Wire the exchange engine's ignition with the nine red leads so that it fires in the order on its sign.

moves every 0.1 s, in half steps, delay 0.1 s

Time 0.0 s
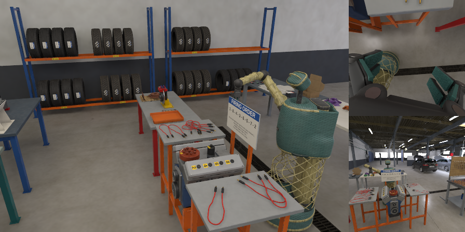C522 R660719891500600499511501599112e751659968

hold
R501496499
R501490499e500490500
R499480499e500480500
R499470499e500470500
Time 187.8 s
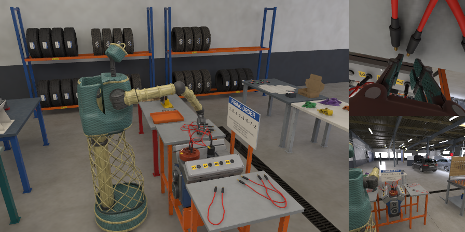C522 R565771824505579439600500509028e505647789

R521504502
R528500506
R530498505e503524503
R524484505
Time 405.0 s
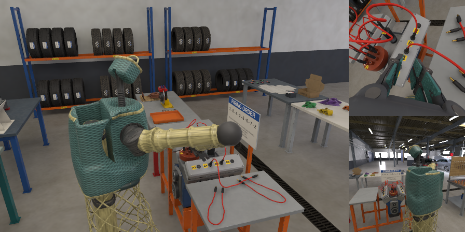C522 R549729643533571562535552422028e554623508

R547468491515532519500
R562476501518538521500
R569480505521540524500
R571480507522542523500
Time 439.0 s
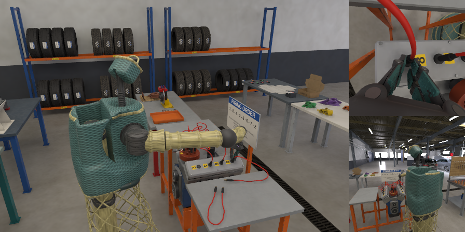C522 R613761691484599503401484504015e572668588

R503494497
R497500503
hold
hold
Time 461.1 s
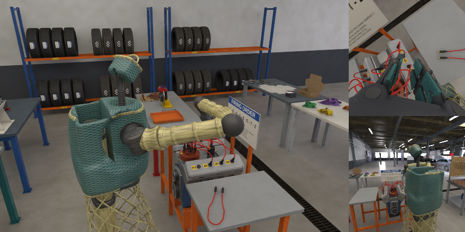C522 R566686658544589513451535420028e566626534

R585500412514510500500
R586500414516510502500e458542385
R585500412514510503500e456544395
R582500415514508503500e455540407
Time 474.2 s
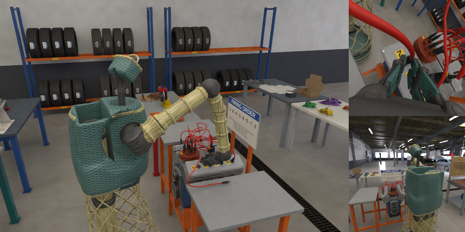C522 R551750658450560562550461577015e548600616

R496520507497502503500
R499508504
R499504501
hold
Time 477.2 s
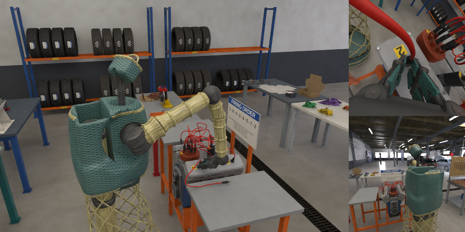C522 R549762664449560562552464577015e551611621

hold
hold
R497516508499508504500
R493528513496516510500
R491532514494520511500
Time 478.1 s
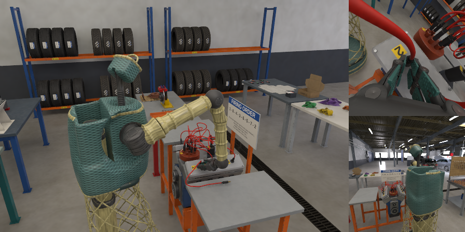C522 R549765666446556562552464577015e552616624

R501502504499502501500e501500499
R504498501
hold
hold
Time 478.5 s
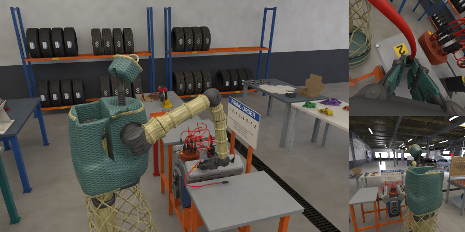C522 R549765667444557560547463580015e552616624

hold
R503498500
hold
hold
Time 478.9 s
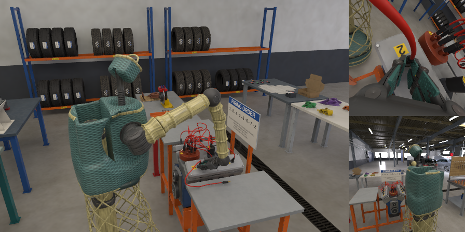C522 R549765667444558559547463580015e552616624

R503494497500508500500
R501492496496514499500
R503490494496514499500
hold
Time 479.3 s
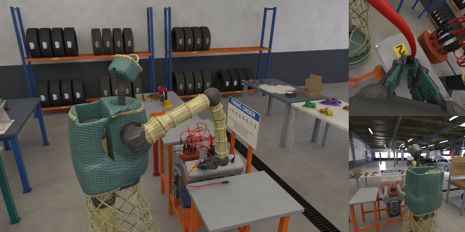C522 R548765666447559561551464578015e552614623

hold
R506492494501500501513
hold
R506492494501502501500
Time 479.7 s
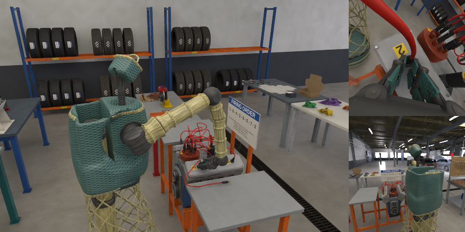C522 R548765666449560562552464577015e552613623

hold
hold
R503496497
hold
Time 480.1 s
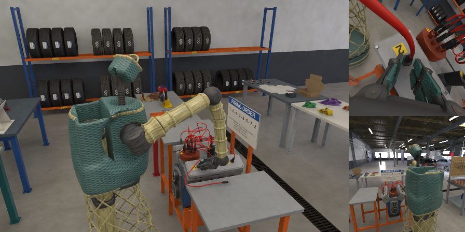C522 R549764665449559563553464577028e552613622

hold
hold
hold
R503494494
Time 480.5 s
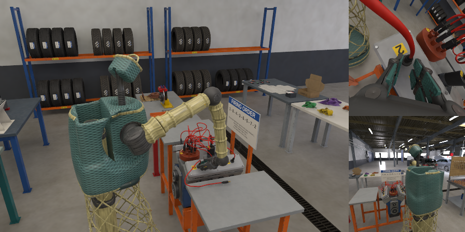C522 R549764666449559563553464577028e552613622

R510486487
R520476478
R527466468500498497500
R539454457499498487500
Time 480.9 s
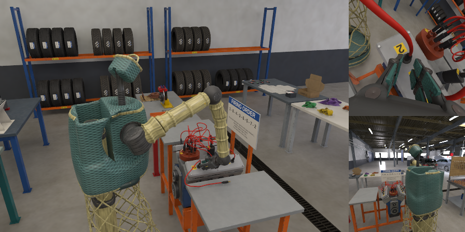C522 R552760662449559563553464577028e552611620

R549440450496498479500e473432478
R555430450495498469500e459414481
R556428451495496460500e449406482
R559424454494494453500e441402482
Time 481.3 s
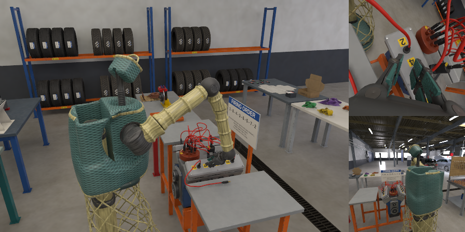C522 R562747652461569561545457578028e547597615

R557424456491492450500e435406485
R559422454488492450500e428410489
R560422453485490450500e425416492
R559422451482490450500e424424496
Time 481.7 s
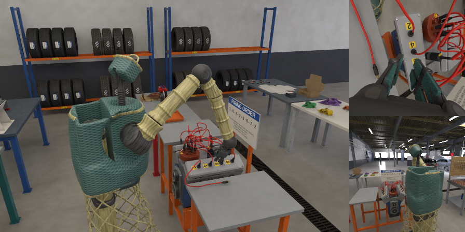C522 R577729640489585552520450584028e530572610

R560420453482490450500e425430497
R560422453480488453500e428440497
R559424454478488454500e431448498
R559422454475490454500
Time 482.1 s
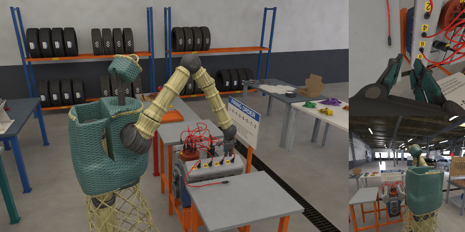C522 R588714631513590542499458591028e518562609

R560420453471490456500
R559420454470488457500
R556424457470490460500
R552436461474492464500e469470468
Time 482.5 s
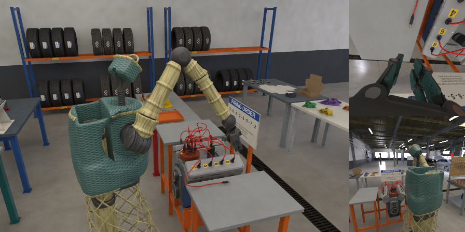C522 R600697621539588525482480596028e504552608

R540450470478492471500e484478466
R526468481486496483500e489488486
R516482490492498489500e489498508
R507492499e493502513
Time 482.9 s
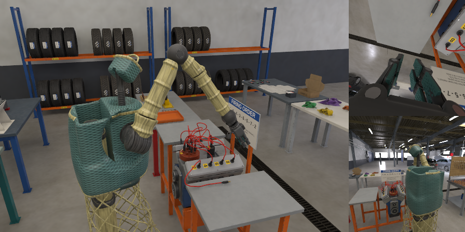C522 R608687614554583516476497597028e499548603

R501496501e497502508
Re499500504
hold
hold
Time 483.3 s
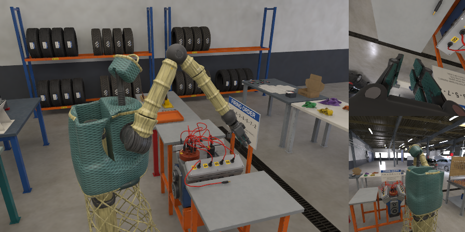C522 R608687614555582515475499597028e498548605

hold
hold
R497504500
R493512501499500501500e506502497
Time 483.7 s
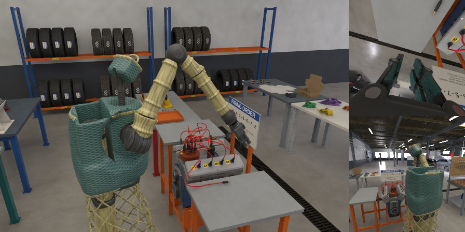C522 R608687614555582515475499597028e498548605

R487524504496498504500e513504493
R480536505493498507500e520506489
R473548507491498508500e527510488
R466558511490496510500e533512485
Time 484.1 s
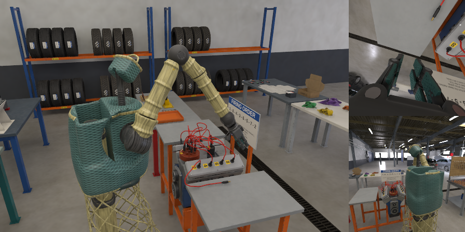C522 R604695615551585512474502597028e503549603

R459566512487496510500e538516482
R450572515487494510500e544520479
R443576516486492511500e548524478
R439576517486490511500e551526478
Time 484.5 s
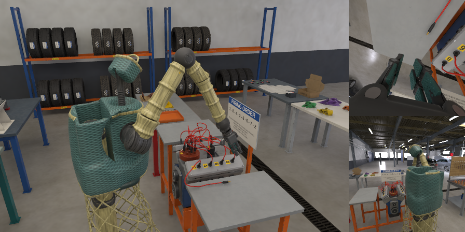C522 R596708618545589506470509595028e509552600

R433574520484490510500e556530474
R429570524484488507500e561534468
R430562529486486505500e563538464
R432554533487484504500e564542460
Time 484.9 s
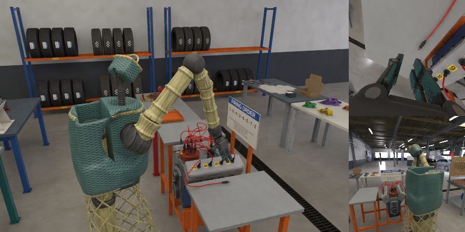C522 R579725624539592498460519590028e525561592

R433544537489482500500e566548456
R437532541493482496500e564552451
R441522549497482491500e566558447
R448514550503484489500e569566442
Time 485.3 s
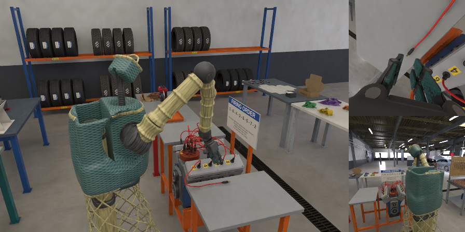C522 R567732631541591497451525583028e535569585

R462510550509486489500e572574439
R475510546511488489500e570580437
R488512542514490489500e566588436
R497510537517492489500e559590434
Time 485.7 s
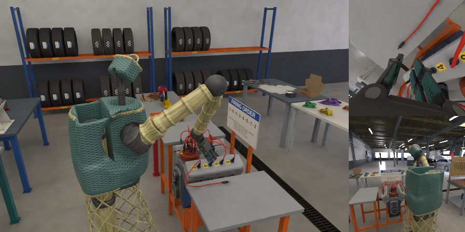C522 R560734642550586507445525580028e553589571

R504506533519496490500e553592432
R509502527519500488500e548592431
R514498523520502486500e541594433
R518492516520504486500e532588433
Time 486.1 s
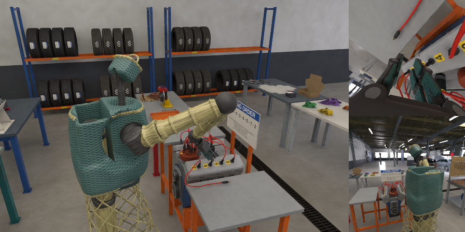C522 R561735648556581517446520582028e561603560

R522488509520506486500e525588431
R527486502520508483500e519586434
R530484496520510483500e514582437
R531484489519512485500e508576439
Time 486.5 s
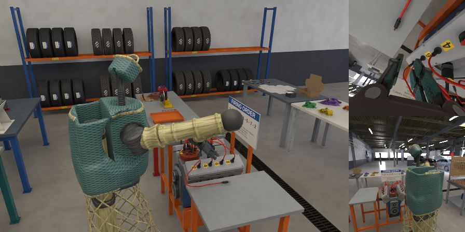C522 R567732649566571524453514587028e567621546

R533484482516514485500e505572439
R533482479516514485500e501568441
R532482475514514486500e497560445
R530484471513514487500e492554452
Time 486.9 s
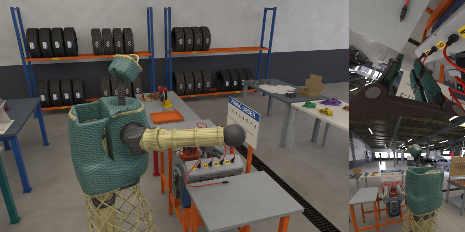C522 R574728645575561525463508593028e568636533

R529486472512514486500e494548456
R526486472510514487500e492546463
R522488471509514489500e492540466
R519488473507512490500e492532469
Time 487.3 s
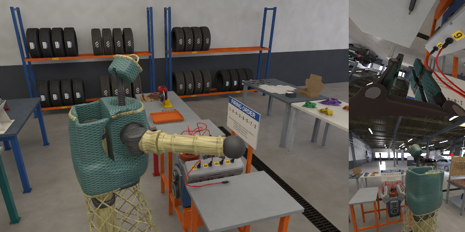C522 R581724638584551520475503597028e566649521

R516490476506510492500e493522473
R512492480504508493500e495516477
R510492485503506494500e495512486
R506496492e494514491
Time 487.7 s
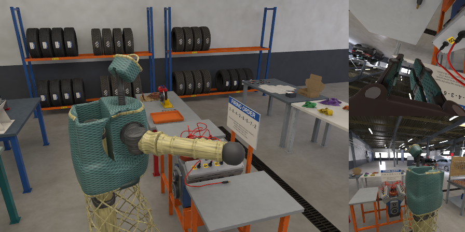C522 R584723633587547517481500598028e565652517

R501498496501502499500e497508497
hold
hold
hold
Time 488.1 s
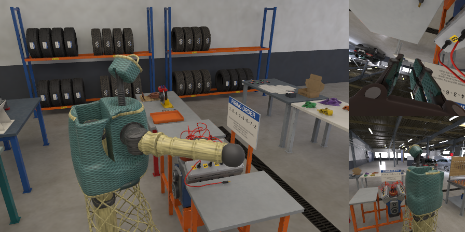C522 R584722632588546516482500598028e564654516

R500510500
R500522500
R500538500
R500554503
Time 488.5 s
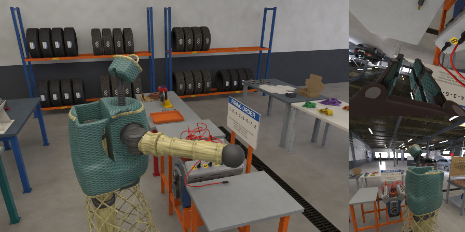C522 R584727632588546516482500598028e564656517

R499572501
R499584501
R499592501
R499588501
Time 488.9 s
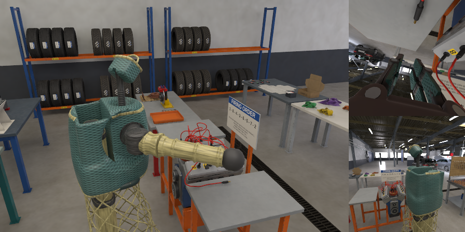C522 R584744632588545516482500598028e566665521

R497578500
R497564500
R500542500
R499526501
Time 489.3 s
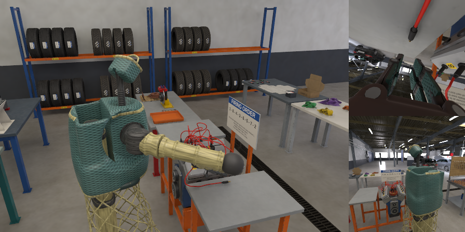C522 R584758632588545516482500598028e567672525

R499512501
hold
R500500500
hold
R500500500499500499500
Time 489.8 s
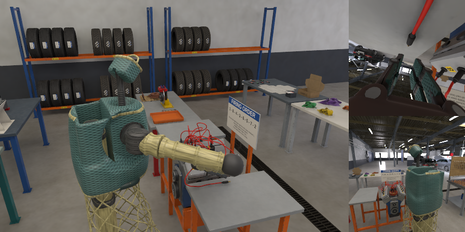C522 R584760632588546516482500598028e567674526

hold
hold
R499506499
R499518496500498500500
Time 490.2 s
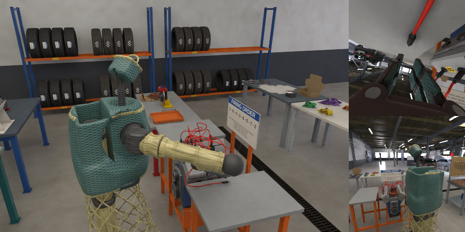C522 R584760632588545516482501598028e567674526

R502534493
R503544492501498501500
R502542493
R499536496
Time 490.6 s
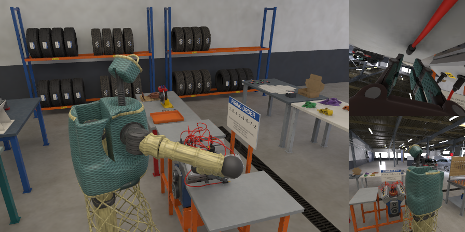C522 R585769630587545517481500598028e566678526

R499522499
R500510500
R500504500
R499502501
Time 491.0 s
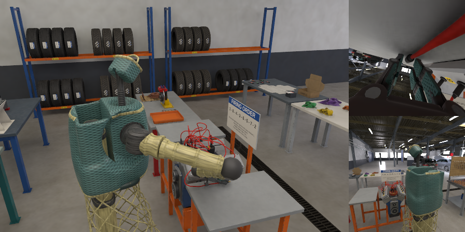C522 R585772630587545517481500598028e566680526

R499502501
hold
hold
R500498500500500500472
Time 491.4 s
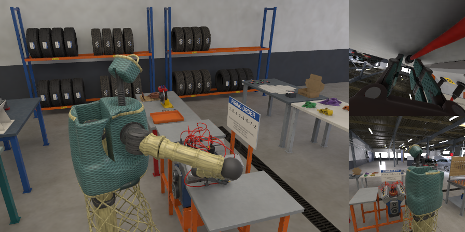C522 R585772630587545517481500598028e566680526

hold
hold
R499500501
hold
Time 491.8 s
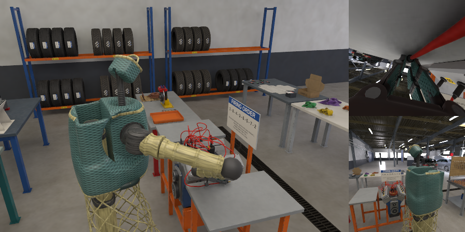C522 R585772630587545517481500598015e566680526

hold
R500492500
R499480501497498500500
R497462503494496500500
R496444504489494500500
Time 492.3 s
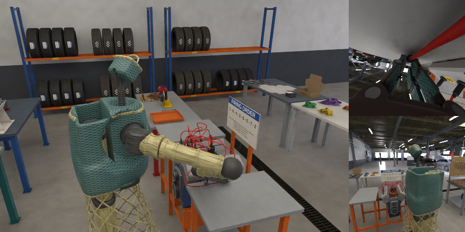C522 R585771630587546517480501598015e566679526

R493426507480488500500
R489416511472484500500
R483410514463478499500
R480408517458474499500
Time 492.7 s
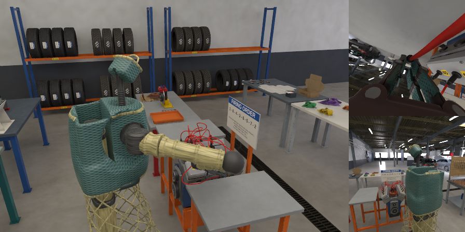C522 R583756632586548518472514595015e567667524

R480408517456472501500
R479410518456472501500
R480410517458472499500
R480410517458472499500
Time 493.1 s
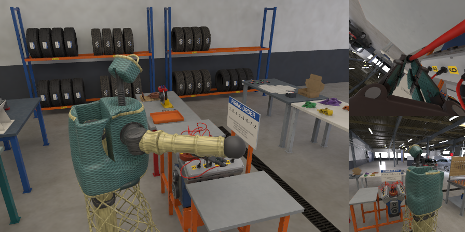C522 R578734635581555520452544576015e567641527

R480408519458470499500
R480406519458468499500e476396510
R479408518459468501500
R479410518460468499500
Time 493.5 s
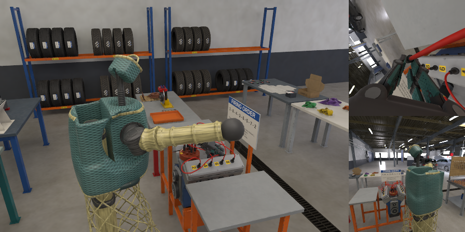C522 R574714639577560521438564546015e562618529

R477412519460466499500
R473418524460466499500
R463432531460466499500
R454448539462464498500e470424543
